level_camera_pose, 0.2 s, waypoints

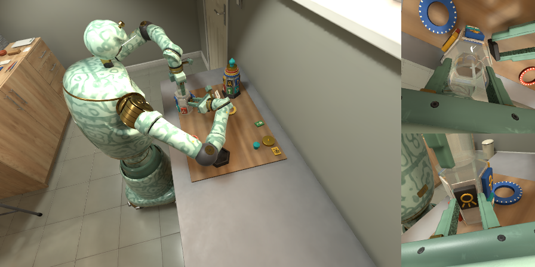R -118 677 770, -80 27 54, 56 0 83, 31. L -172 619 806, 0 100 0, 43 0 -90, 52. Base. Camera 787, -8 78 62, 99 11 0
R470669442420527554556500583031 L457655451500600500543500410052 B500500500

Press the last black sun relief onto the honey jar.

R468669444420527554556500583000 L457656451499600501543501410042
